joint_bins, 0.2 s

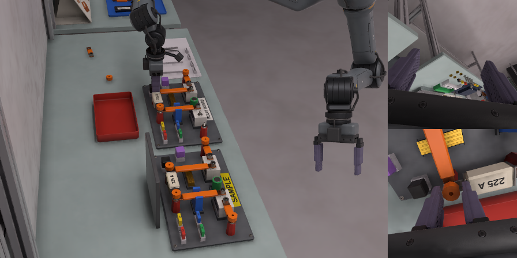R joints 45 57 -79 110 -69 -31 172, 337 -281 99, 0 0 -100, 60 80 0, 30. L joints -19 15 20 126 17 -89 -16, 363 505 237, 31 41 -86, -26 90 34, 94. Torso joints 628. Base. Camera 1332 897 1098, -57 -55 -61, -72 69 5

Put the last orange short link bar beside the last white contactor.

130 135 131 135 123 131 130 82 128 128 128 128 128 128 128 255 128 128 128 128
